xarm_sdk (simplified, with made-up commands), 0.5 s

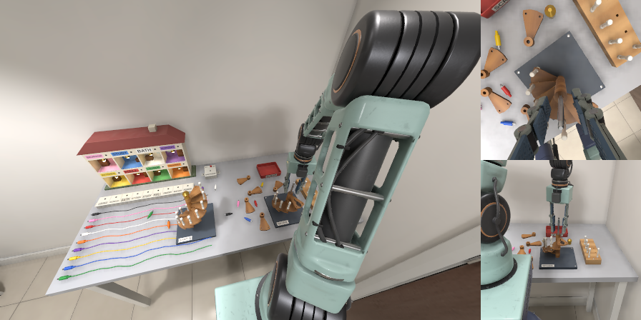R 387 -195 164, -1 0 -100, -33 -94 0, 36. Base. Camera 2 118 729, 73 -15 -67, -21 -98 0
arm.set_servo_cartesian([386.5, -195.1, 163.8, 179.9, 0.4, -19.6])
arm.set_gripper_position(224)
base.move(0.0, 0.0, 0.0)

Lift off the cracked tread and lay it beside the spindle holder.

arm.set_servo_cartesian([386.5, -195.0, 145.2, 179.9, 0.3, -19.6])
base.move(-0.1, 0.0, 0.0)
